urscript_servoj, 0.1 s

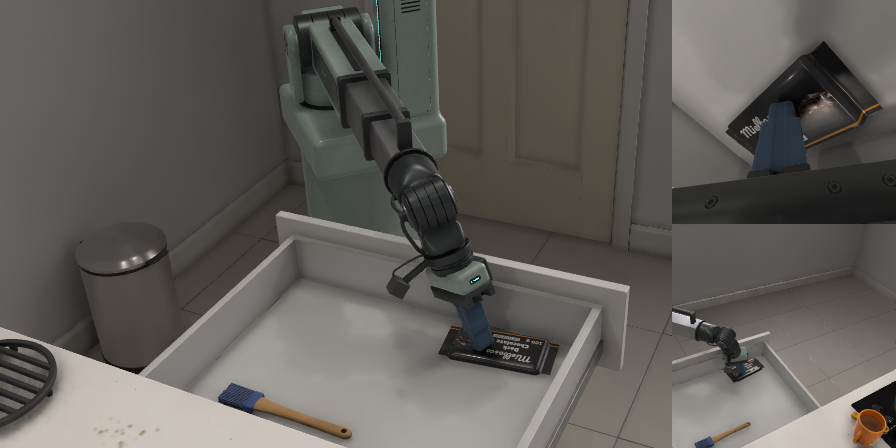R joints -86 90 137 123 15 -74 -111, 50 820 28, -23 28 -93, 22 -92 -33, 0. Camera 463 1825 869, -18 -85 -50, -96 26 -9
servoj([-1.5054, 1.5694, 0.137, 0.123, 0.2577, -1.2995, -1.9335])
rq_move(255)

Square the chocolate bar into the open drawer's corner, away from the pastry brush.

servoj([-1.5180, 1.5656, 0.140, 0.127, 0.2910, -1.3341, -1.8295])
